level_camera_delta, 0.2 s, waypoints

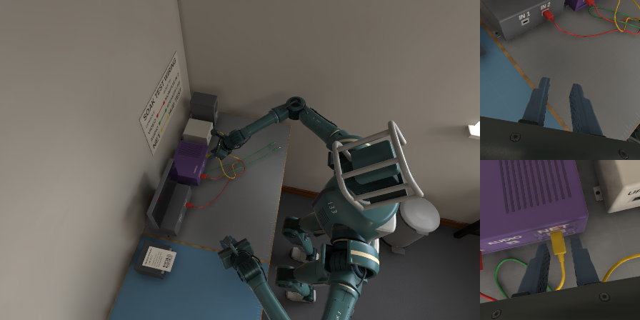R -94 1212 827, -55 82 13, 22 0 98, 27. L -11 1080 346, -35 68 64, 88 0 47, 26. Base. Camera 1271, 3 84 55, 100 -4 0

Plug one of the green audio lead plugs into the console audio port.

R523483507500513500495 L500500500 B500500500
